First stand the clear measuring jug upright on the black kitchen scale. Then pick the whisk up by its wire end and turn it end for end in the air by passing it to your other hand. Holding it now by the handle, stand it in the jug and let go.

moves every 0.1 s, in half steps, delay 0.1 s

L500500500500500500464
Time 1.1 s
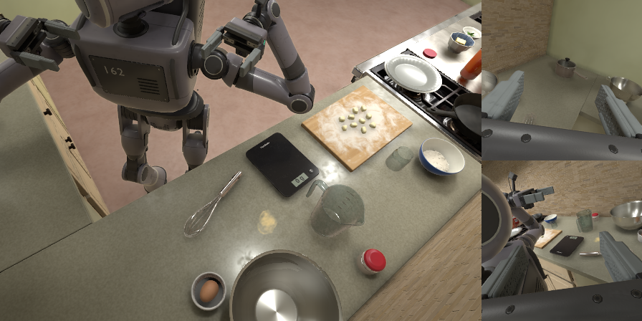C557 R405614397597507478477512403094e313672411 L496610387449507414414499551094e562665419

L504506494502500500500
L509514485506500498500
L521526465514500499500
L532542446522498498500
L543554431528498498500
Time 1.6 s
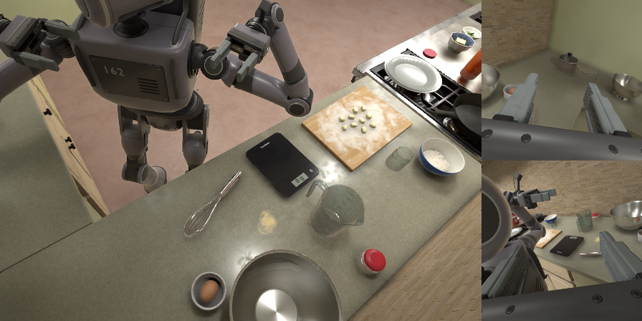C557 R405614397597507478477512403094e313672411 L499613382449514415414496551058e561668418

L548562421534496499500
L552566418536494499500
L556566420536494497500
L558566420536494497500
L560564420536492497500
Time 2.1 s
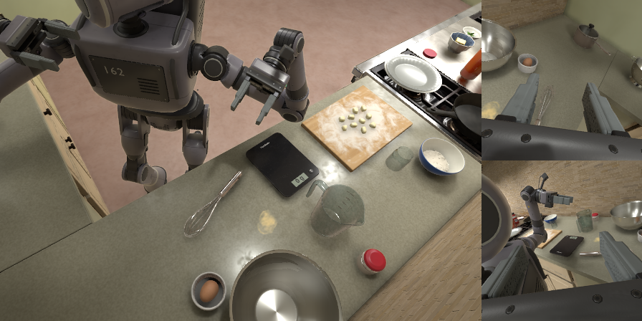C557 R405614397597507478477512403094e313672411 L512630362453540422412483544058e559676418

L562562423536490497500
L566560425536488497500
L568558429537486495500
L569556431535484493500
L571550437535482493500
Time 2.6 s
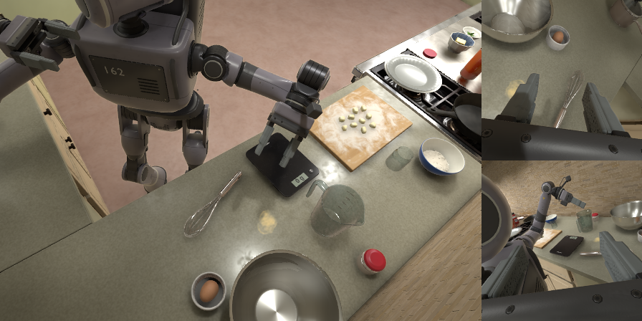C557 R405614397597507478477512403094e313672411 L528646343461565435408473529058e562668422

L577546444533480490500
L580542454531478486500e497358518
L581536462529478484500
L576530472526480480500
L573524484524480478500
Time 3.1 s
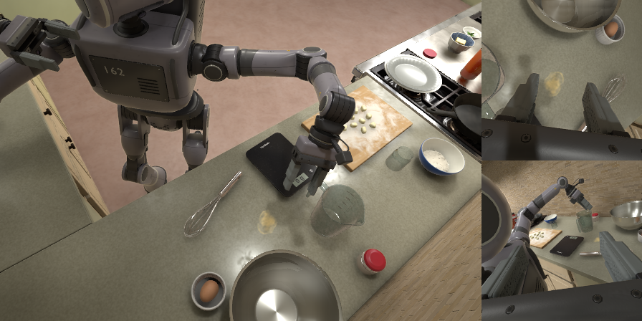C557 R405614397597507478477512403094e313672411 L548658330479585453403478505058e563636425

L571520495522482474500
L568518505518484471500
L557520510514488473500
L543526509510492481500
L528528502507494486500
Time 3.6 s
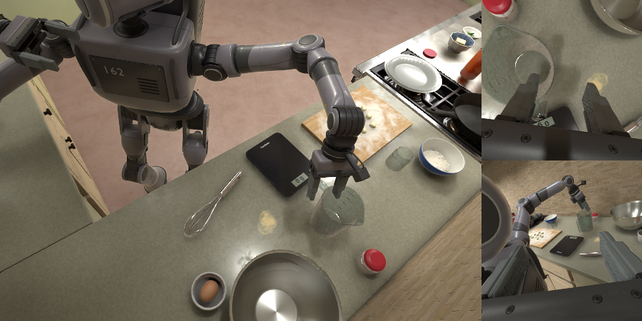C557 R405614397597507478477512403094e313672411 L565664330505594467401501490058e557624420

L516526497
L506518496
hold
hold
hold
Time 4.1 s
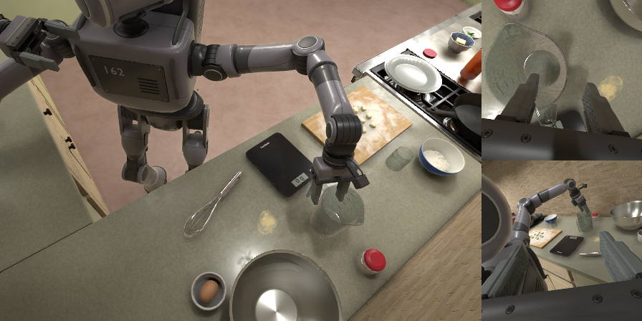C557 R405614397597507478477512403094e313672411 L568668330509595469401506488058e557624419

hold
L500502498
L498510496
L496520494
L497536490500500498500
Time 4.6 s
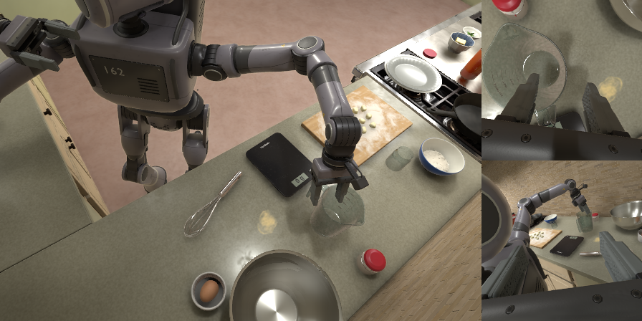C557 R405614397597507478477512403094e313672411 L568670329509594469401506488058e557624418

L497550486
L501556484
L503550484
L503534488
L502520494
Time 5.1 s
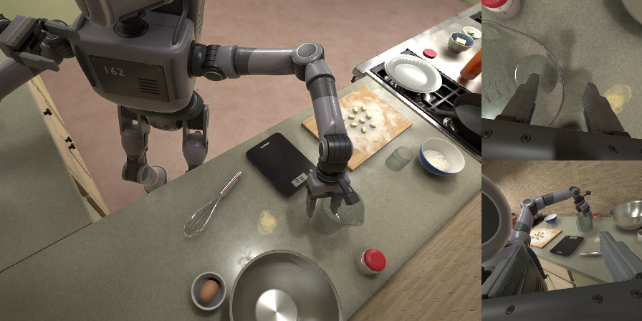C557 R405614397597507478477512403094e313672411 L568682326510595469401506488058e557627415

L500508496
hold
hold
hold
L502500502500500500460
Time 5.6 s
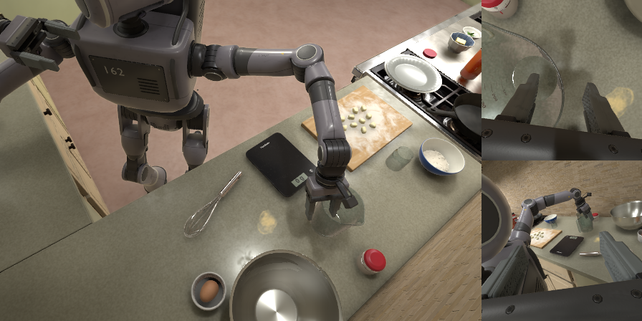C557 R405614397597507478477512403094e313672411 L568684325510594469401506488058e557627414

L502500500500500500460
L500500500500500500460
L498500500500500500460
L500500500500500500482
hold
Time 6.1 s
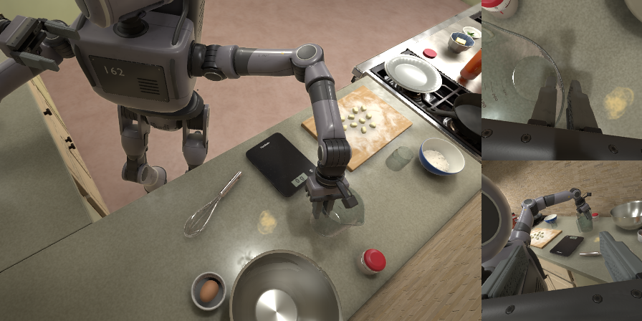C557 R405614397597507478477512403094e313672411 L568684325510594469401506488018e557627414

L500500500
hold
L498496504
L495486508500496502500
L489470519500492502500
